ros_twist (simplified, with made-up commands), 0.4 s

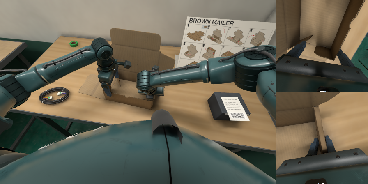R 483 -15 23, 41 -24 -88, -7 -97 23, 25. L 466 196 77, 5 -1 -100, -100 6 -5, 103. Base. Head 9 54. Camera 95 11 555, 58 9 -81, 16 -99 0

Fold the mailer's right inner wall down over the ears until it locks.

right_twist: {linear: {x: -0.002, y: -0.002, z: 0.015}, angular: {x: -0.01, y: 0.00, z: -0.01}}
right_gripper: {position: 0.023}
left_twist: {linear: {x: 0.000, y: 0.000, z: 0.000}, angular: {x: 0.00, y: 0.00, z: 0.00}}
left_gripper: {position: 0.101}
cmd_vel: {linear: {x: 0.000, y: 0.000}, angular: {z: 0.000}}
head: {pan: 0.00, tilt: 0.00}
